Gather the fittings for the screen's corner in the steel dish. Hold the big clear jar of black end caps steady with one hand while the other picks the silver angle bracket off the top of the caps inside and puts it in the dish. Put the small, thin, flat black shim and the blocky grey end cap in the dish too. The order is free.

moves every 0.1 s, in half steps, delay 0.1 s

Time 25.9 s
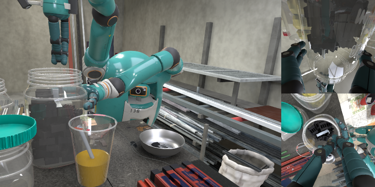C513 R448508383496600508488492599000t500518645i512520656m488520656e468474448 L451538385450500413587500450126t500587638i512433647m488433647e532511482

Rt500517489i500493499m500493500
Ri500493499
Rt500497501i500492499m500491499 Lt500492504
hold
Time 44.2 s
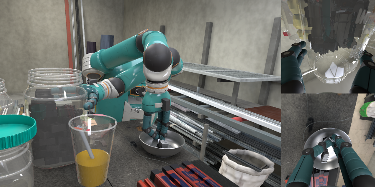C513 R514561395507598517579484559000t500501643i512517656m488515657e507496460 L451538385450500413587500450126t500588637i512434647m488434647e532512482

R500434500t500502498e497492503 Lt500502499i500497500m500497500
R501418498t500502498 Lt500503498i500497500m500497500
R501416498500500500500t500502498 Li500490497m500490497
R501414498t500502498 Lt500505495i500482492m500483492
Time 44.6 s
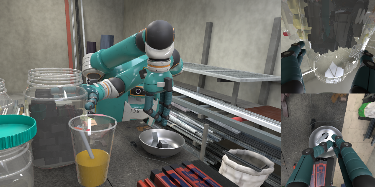C513 R514549395507598517579484559000t500503641i512517656m488515657e506494460 L451538385450500413587500450126t500591636i512432647m488432647e532512482

R500422500t500502498 L501500503t500510490i500475486m500475486
R500442500t500501499 L510500519t500511490i500474484m500474484
R498460499t500498500 L522498538t500507493
R500480500 L531498554e545454506
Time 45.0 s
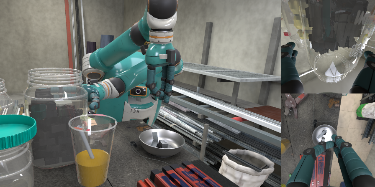C513 R514530395507598516579485559000t500506638i512517656m488515657e501489459 L451538387450500413587500450126t500600628i512408636m488408636e534510482

L537498562m500496497e546452508
L538498565e548458509
L537498562e545464510
Rt500501499 L534498559e543468511
